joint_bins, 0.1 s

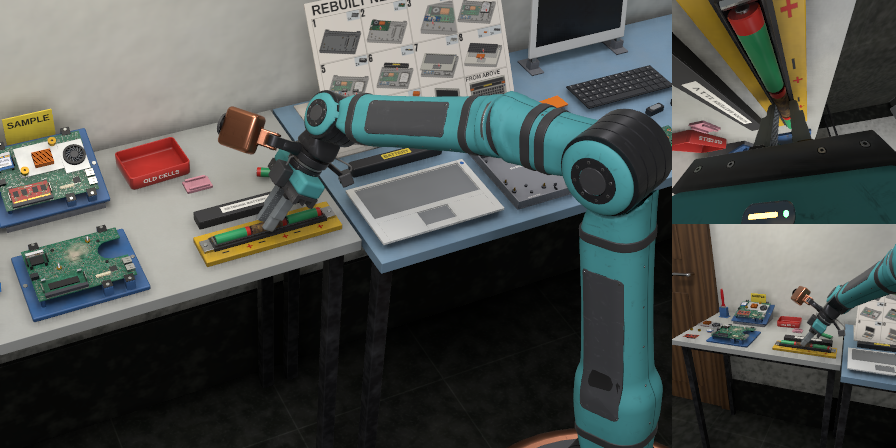R joints 11 7 109 38 57 -87, 750 -21 40, 31 46 -83, -83 55 0, 17. Camera -94 1209 1351, 37 -65 -66, -85 -52 4

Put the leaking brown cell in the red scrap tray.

128 127 127 127 130 130 0
